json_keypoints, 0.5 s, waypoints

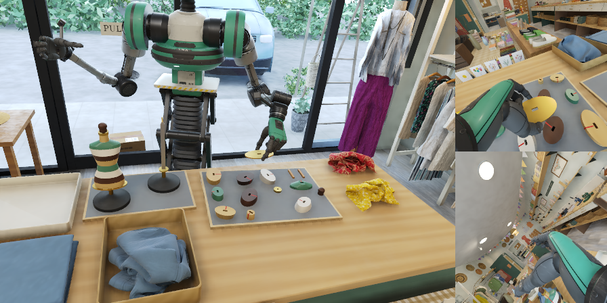R 383 -350 476, 54 83 17, 80 -56 22, 96, tips 15 -12 123, 21 106 124, 4 106 125, -13 107 122, -28 104 102. L 419 343 154, 12 -39 -91, -96 -29 -1, 36, tips 15 -10 124, 15 -78 125, 6 -45 62, -10 -42 56, -22 -42 51. Base. Camera 1429 239 697, -88 -2 -48, -6 100 7
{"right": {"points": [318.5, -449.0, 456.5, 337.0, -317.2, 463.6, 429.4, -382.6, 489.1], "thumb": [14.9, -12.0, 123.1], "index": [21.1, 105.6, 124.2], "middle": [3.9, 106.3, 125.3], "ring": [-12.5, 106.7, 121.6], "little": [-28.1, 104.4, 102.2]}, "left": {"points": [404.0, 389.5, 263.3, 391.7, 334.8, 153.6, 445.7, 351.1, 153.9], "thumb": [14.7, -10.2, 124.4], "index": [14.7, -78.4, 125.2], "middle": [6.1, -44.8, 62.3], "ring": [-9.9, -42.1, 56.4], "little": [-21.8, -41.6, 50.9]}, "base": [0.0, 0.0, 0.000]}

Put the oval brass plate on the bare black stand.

{"right": {"points": [318.5, -449.3, 456.5, 337.0, -317.5, 463.7, 429.3, -382.9, 489.2]}, "left": {"points": [428.6, 230.5, 347.6, 424.8, 177.4, 238.1, 463.4, 190.1, 238.2], "thumb": [16.2, -33.4, 121.1], "index": [17.2, -56.2, 120.6], "middle": [6.1, -44.8, 62.2], "ring": [-9.9, -41.9, 56.5], "little": [-21.4, -41.6, 50.8]}, "base": [0.0, 0.1, 0.000]}
